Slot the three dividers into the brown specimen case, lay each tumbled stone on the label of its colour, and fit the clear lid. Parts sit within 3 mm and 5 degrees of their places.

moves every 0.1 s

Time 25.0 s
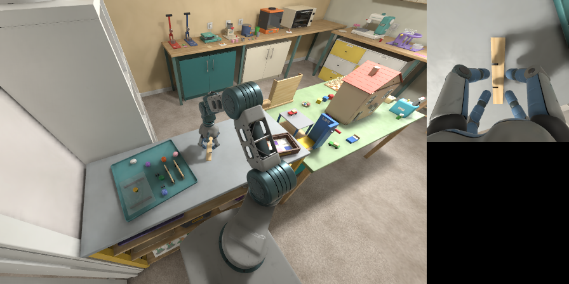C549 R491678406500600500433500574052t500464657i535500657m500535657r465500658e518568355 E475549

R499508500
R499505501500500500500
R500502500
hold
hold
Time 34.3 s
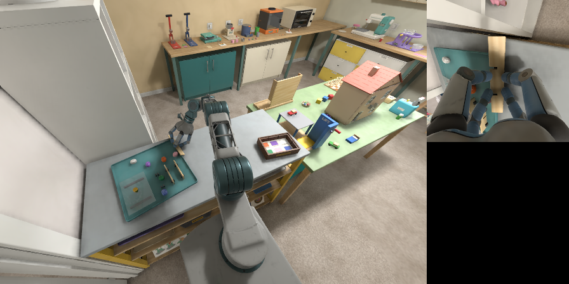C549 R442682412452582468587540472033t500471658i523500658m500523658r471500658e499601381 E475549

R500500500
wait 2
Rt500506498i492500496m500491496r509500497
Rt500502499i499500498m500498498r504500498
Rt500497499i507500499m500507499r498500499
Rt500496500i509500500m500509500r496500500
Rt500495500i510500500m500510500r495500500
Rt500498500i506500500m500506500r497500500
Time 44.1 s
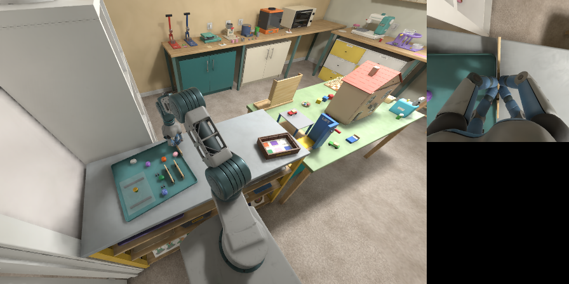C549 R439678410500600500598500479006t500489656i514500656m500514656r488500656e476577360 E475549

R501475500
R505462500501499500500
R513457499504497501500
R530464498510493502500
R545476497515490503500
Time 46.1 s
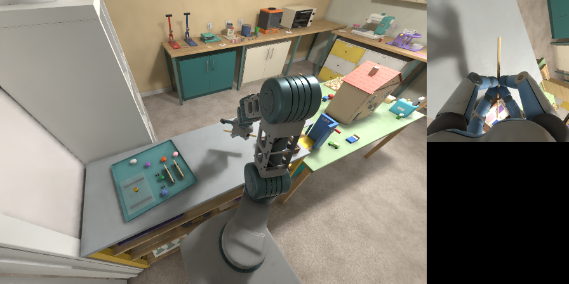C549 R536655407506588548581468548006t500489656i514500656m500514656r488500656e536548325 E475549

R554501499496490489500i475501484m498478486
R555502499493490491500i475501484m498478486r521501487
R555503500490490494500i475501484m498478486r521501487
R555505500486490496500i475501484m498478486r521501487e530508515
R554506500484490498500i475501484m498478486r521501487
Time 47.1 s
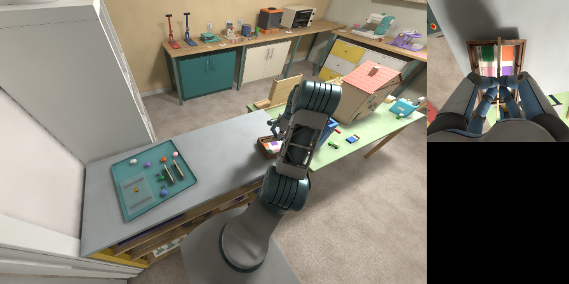C549 R592664405502600504554496584006t500489656i514500656m500514656r488500656e565561344 E475549

R514514501495498500500i475501484m498478486r521501487
R504509501i475501484m498478486r521501487
R501505500i475501484m498478486r520501487
Ri475501484m498478486r520501487
Ri475501484m498478486r520501487
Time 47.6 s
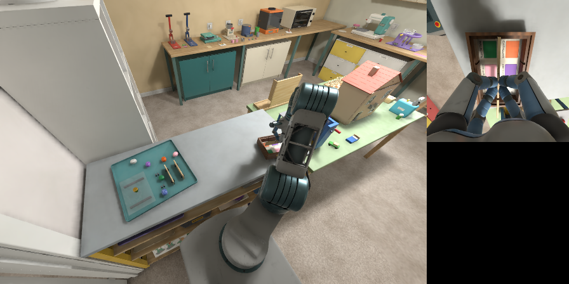C549 R594668406502600501553498585006t500489656i514500656m500514656r488500656e568565348 E475549

R500500500t499517490i475501484m498478487r520501488
Rt499517490i475501484m497478487r520501488
Rt499517490i475501484m497478487r520501488
Rt499517489i475501484m497478486r520501488
Rt499518489i475501484m497478486r520501488
Rt499518489i475501484m497478486r520501488
Rt499517489i475501484m497478486r520501488
R500500500499499500500t499517489i475501484m497478486r520501488
R500502500499498500500t499518489i475501484m497478486r520501488
R499505501499498501500t499518489i475501484m497478486r520501488
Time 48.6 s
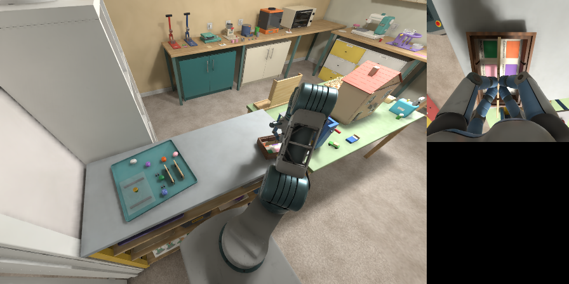C549 R594668406503600500552498586006t500489656i514500656m500514656r488500656e568566349 E475549

R499505501t499518489i475501484m497478486r520501488
R500504501t499518489i475501484m497478486r520501488
R500503500t499518489i475501484m497478486r520501488
R500504500t499518489i475501484m497478486r520501488
R499503500t499518489i475501484m497478486r520501488
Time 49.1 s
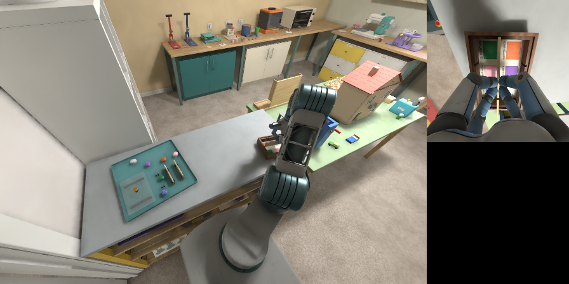C549 R594671406502600500551499586006t500489656i514500656m500514656r488500656e568567350 E475549

R498502500t499518489i475501484m497478486r520501488
R499502499t499518489i475501484m497478486r520501488
R500504500500500501500t499518489i475501484m497478486r520501488
R501505500500500502500t499518489i475501484m497478486r520501488
R501506500t499518489i475501484m497478486r520501488
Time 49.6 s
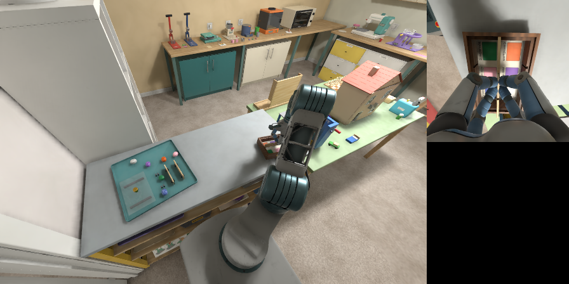C549 R594673406500600500551500586006t500489656i514500656m500514656r488500656e569568351 E475549

R501505500t499518489i475501484m497478486r520501488
R500505500t499518489i475501484m497478486r520501488
R500505500t499518489i475501484m497478486r520501488
R500505500t499518489i475501484m497478486r520501488
R500505500t499518489i475501484m497478486r520501488
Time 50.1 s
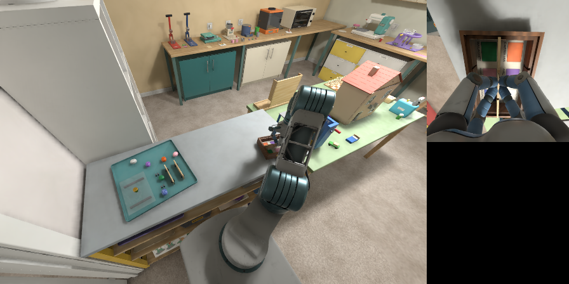C549 R594676406500600500551500586006t500489656i514500656m500513656r488500656e570569352 E475549

R500505500t499518489i475501484m497478486r520501488
R500505500t499518489i475501484m497478486r520502488
R500505500t499518489i475501484m496478486r520502488
R500506500t499518489i475501484m496478486r520502488
R500505500t499518489i475501484m496478486r520502488
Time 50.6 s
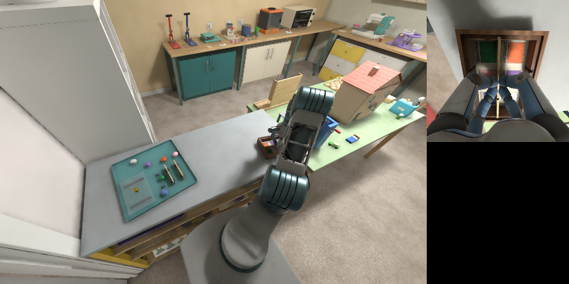C549 R594678406500600500551500586005t500489656i514500656m500513656r488500656e570571353 E475549

R500503500t499518489i475501484m496478486r520502488
Rt499518489i475501484m496478486r520502488
Rt499518489i475502484m496478486r520502488
Rt499518489i475502484m496478486r520502488
R500500500t499518489i475502484m496478486r520502488
Rt499518489i475502484m496478486r520502488
Rt499518489i475502484m496477486r520502488
Rt499518489i475502484m496477486r520502488
Rt499516491i477501486m497480488r518502490
Rt500507496i489501494m498490495r508501496
Rt500499500i501500500m500501500r499500500
Rt500498500i503500500m500503500r497500500
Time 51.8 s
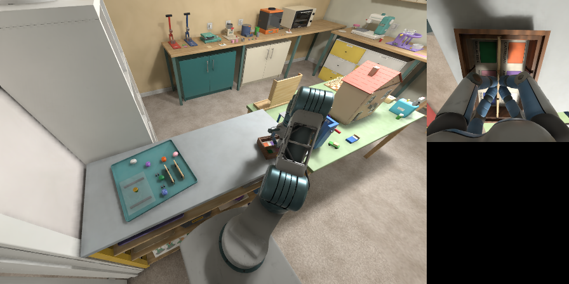C549 R594679406500600500551500586007t500488656i515500657m500514656r487500657e570571353 E475549

Rt500496500i504500500m500504500r496500500
Rt500493500i505500500m500506500r494500500
Rt500492501i506500501m500507501r493500501
Ri504500501m500504501r495500501
Rt500498501i501500501m500501501
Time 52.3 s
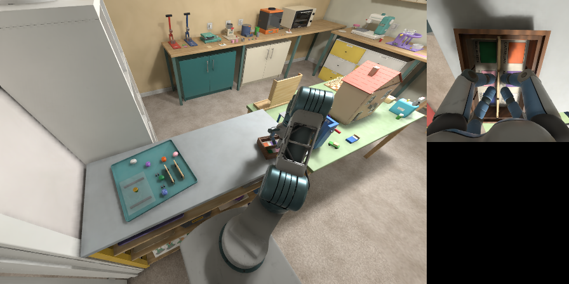C549 R594679406500600500551500586024t500479657i522500657m500522657r479500657e570571353 E475549

R500497500
R500493500
R500485500
R500478500
R500481500
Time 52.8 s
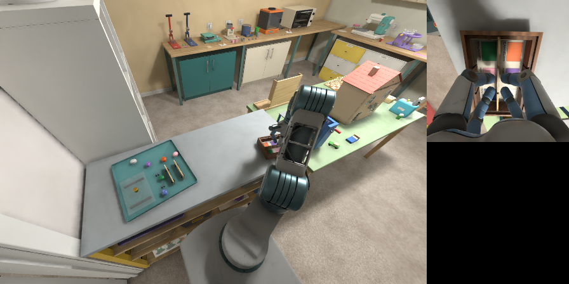C549 R594673406500600500551500586024t500479657i521500658m500521657r479500658e569568351 E475549

hold
R500499500
hold
Rt500498500i502500500m500502500r498500500
R497492499501499500500t500491500i508500500m500508500r492500500
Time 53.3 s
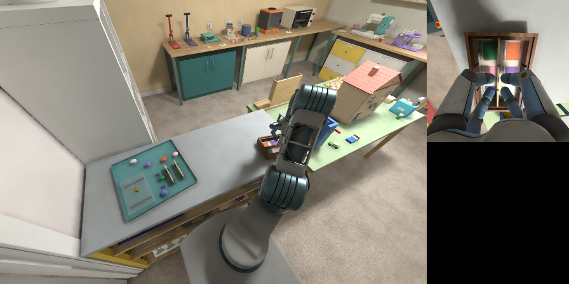C549 R594671406500600500551500586025t500478657i522500658m500522657r478500658e569567350 E475549

R492481498502497500500t500492500r492500500
R478475493506493498500
R463477489511488496500
R452482486514484494500
R449488484515483493500
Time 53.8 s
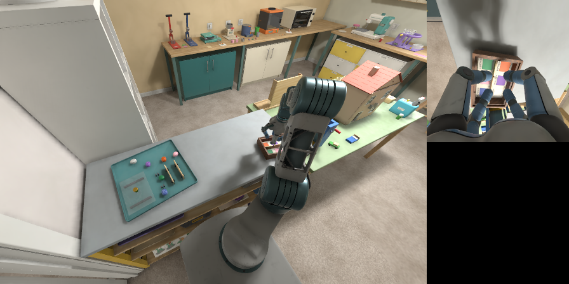C549 R577660402505598519532481593040t500471657i529500658m500529657r471500658e559555336 E475549

R448492484515482492500
R448493484514482492500
R447494484511483492500e482491466
R448495485508483493500e489495473
R448497486505482494500e494497480
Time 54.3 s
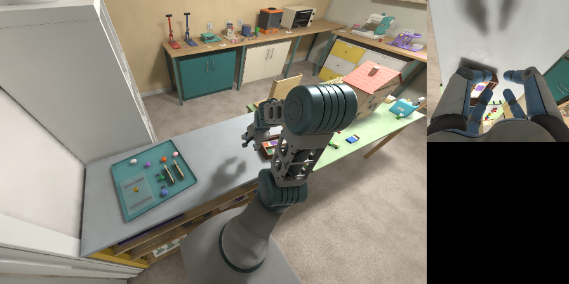C549 R549656394509590542497458591040t500471657i529500658m500529657r471500658e548547316 E475549

R448498486502482495500e498499487
R448499485500481496500e499500493
R448500486499481497500e498501498
R448500486498481497500e496502501
R448500486498481497500e493502502
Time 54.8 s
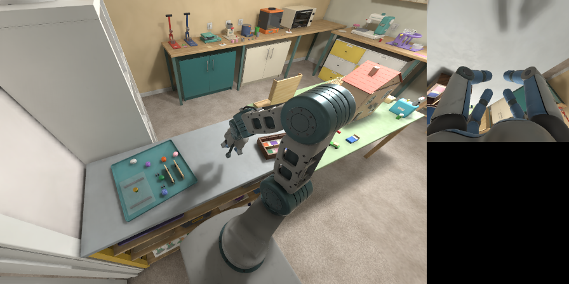C549 R521655387501590544463460584040t500471657i529500658m500529657r471500658e546547313 E475549

R448500486499480498500e491502503
R447500487499480498500e488503503
R448500486499480498500
R448500486500480498500
R447501487499481498500
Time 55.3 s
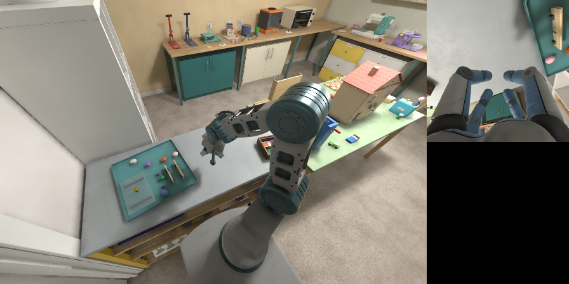C549 R492655379489590541433463564040t500471657i529500658m500529657r471500658e539549315 E475549

R448503487498482497500
R449505487496483495500
R448507487494484494500
R447509488492484493500
R448511488490485492500
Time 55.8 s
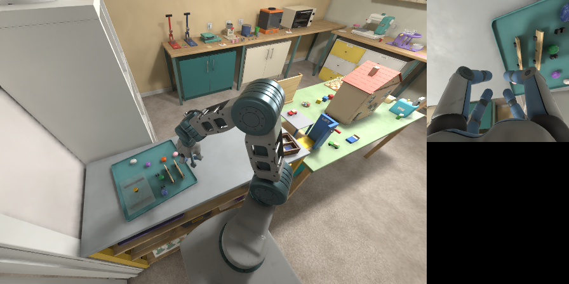C549 R464659372489595528413477544040t500471657i529500658m500529657r471500658e521551323 E475549

R449512488488486492500
R449513488487486492500
R451516489487487492500
R454519489488487493500
R466519492491490496500
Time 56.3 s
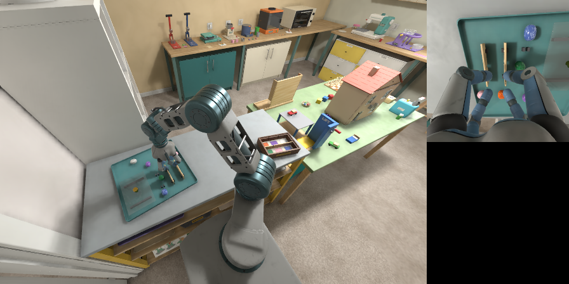C549 R439668365500600503403499523040t500471657i529500658m500529657r471500658e494561335 E475549

R482516496495495499500
R493512498
R497508499499499500500
R499504500
hold
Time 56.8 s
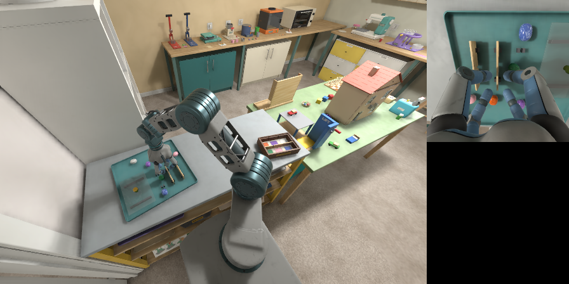C549 R435673364501600500402501520040t500471657i529500658m500529657r471500658e487565338 E475549

hold
hold
R500506500500501501500t500502500i497500500m500498500r503500500
R501512500t500505500i494500500m500495500r505500500
R502515500r505500500
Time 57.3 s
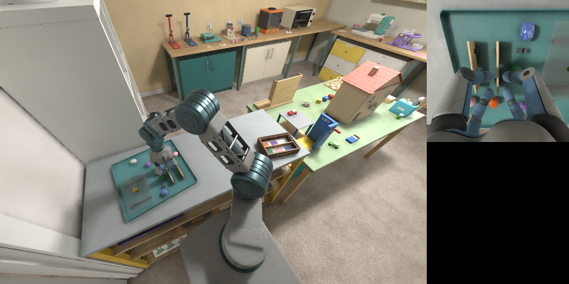C549 R435676364500600500402500521034t500474657i526500658m500527657r474500658e486566338 E475549

R501515500t500505500i494500500m500495500r505500500
R501511500t500505500i494500500m500495500r505500500
R500506500t500505500i494500500m500495500r505500500
R500502500t500505500i494500500m500495500r506500500
Rt500505500i494500500m500495500r506500500
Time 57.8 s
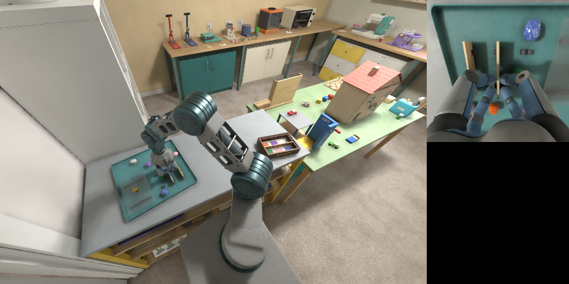C549 R435680364500600500402500521020t500481658i517500658m500520658r481500658e484568339 E475549

Rt500505500i494500500m500495500r506500500
Rt500505500i494500500m500495500r506500500
Rt500505500i499500499m500495500r506500500
Rt500500499i499500499m500495500r500500499
Rt500504497i491500495m500494497r507500496
